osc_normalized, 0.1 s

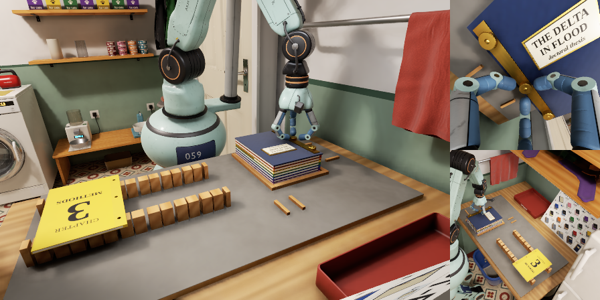R 306 219 80, 0 1 -100, -89 -45 -1, 30, tips 0 -23 132, 20 11 132, -20 12 132. Base. Camera 884 -243 363, -84 36 -40, 41 91 -4

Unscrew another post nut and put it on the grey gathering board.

[0.020, 0.000, 0.043, -0.001, 0.000, -0.166, 0.57, 0.000, 0.000, 0.000, 0.000, 0.000, 0.000, 0.000, 0.000, 0.000, 0.000, 0.000, 0.000]
